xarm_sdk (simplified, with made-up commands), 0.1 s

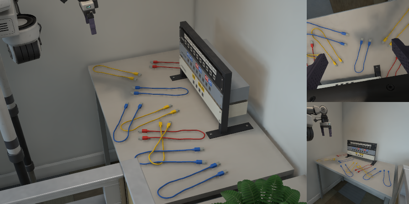R 518 142 385, 6 0 -100, 0 100 0, 106. Base. Camera 298 -1448 1111, 23 78 -58, 95 -31 -4
arm.set_servo_cartesian([518.1, 142.5, 384.9, -179.9, 3.4, -179.9])
arm.set_gripper_position(819)
base.move(0.0, 0.0, 0.0)

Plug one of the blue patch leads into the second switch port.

arm.set_servo_cartesian([554.0, 107.2, 348.7, -179.8, 11.3, -179.9])
arm.set_gripper_position(510)
base.move(-0.1, -0.1, 0.0)
